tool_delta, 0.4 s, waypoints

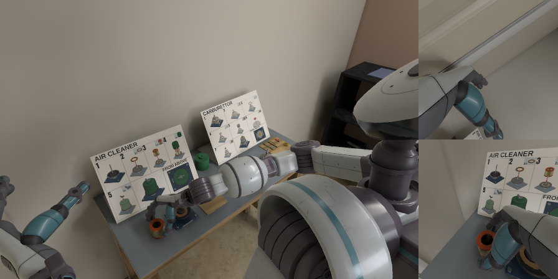R -212 864 639, -38 85 -37, -70 0 72, 80, tips 21 8 153, 33 108 155, 9 109 154. L -316 351 343, -5 -6 100, 99 11 6, 119, tips 21 13 152, 30 -130 154, 6 -130 154. Base. Camera 914, -1 58 82, 100 1 0

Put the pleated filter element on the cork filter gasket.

R501499503500500500496t500504500i500498500m500496500 L500500500 B500500500
